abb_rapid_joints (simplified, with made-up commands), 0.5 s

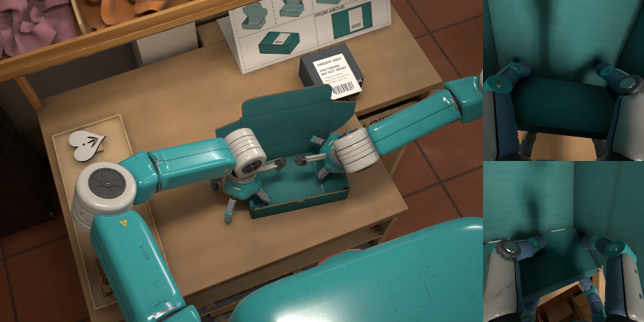R joints 76 42 -86 119 51 -84 151, 433 -128 46, 43 -6 -90, 53 -80 30, 63, tips 0 -38 124, 38 0 123, 0 38 123, -38 0 123. L joints 87 33 -96 98 -94 70 -50, 418 95 17, 1 6 -100, -68 -73 -6, 103, tips 0 59 123, 59 0 123, 0 -58 123, -59 0 123. Torso joints 468. Base. Camera -56 225 1168, 43 -13 -89, -33 -94 -2
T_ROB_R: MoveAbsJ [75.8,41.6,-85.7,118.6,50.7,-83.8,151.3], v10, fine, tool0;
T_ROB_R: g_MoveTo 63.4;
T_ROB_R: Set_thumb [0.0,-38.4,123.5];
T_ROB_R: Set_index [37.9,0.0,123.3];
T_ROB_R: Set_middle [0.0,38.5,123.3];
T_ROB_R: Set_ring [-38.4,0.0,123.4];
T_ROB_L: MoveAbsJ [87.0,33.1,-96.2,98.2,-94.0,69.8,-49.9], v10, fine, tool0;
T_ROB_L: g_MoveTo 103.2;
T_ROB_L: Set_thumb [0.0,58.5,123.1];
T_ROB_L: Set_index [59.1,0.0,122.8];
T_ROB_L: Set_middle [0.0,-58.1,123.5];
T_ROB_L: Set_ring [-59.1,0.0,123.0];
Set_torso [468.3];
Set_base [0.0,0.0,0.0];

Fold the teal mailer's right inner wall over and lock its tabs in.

T_ROB_R: MoveAbsJ [74.9,42.9,-85.7,119.1,49.6,-82.4,151.2], v20, fine, tool0;
T_ROB_R: g_MoveTo 45.3;
T_ROB_R: Set_thumb [0.0,-28.9,122.9];
T_ROB_R: Set_index [28.3,0.0,123.3];
T_ROB_R: Set_middle [0.0,28.9,123.3];
T_ROB_R: Set_ring [-27.9,0.0,123.4];
T_ROB_L: MoveAbsJ [87.0,31.8,-97.4,98.1,-95.4,70.3,-48.5], v20, fine, tool0;
T_ROB_L: g_MoveTo 108.7;
T_ROB_L: Set_thumb [0.0,63.6,123.0];
T_ROB_L: Set_index [59.4,0.0,123.0];
T_ROB_L: Set_middle [0.0,-58.1,123.4];
T_ROB_L: Set_ring [-59.4,0.0,123.2];
